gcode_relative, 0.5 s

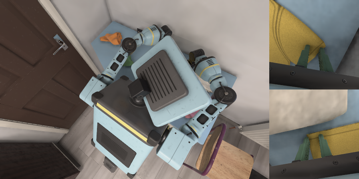R 610 -111 834, 0 0 -100, -100 2 0, 24. L 689 154 835, 1 0 -100, 100 -1 1, 24. Base. Camera 3 -143 1746, 26 30 -92, 57 -81 -10

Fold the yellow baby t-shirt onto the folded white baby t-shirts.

T1 G91 G1 X-5.0 Y-0.1 Z-0.9 A-0.3 B-0.3 C-0.1 S12.2
T2 G91 G1 X-4.9 Y0.0 Z0.1 A0.1 B0.2 C0.1 S15.7
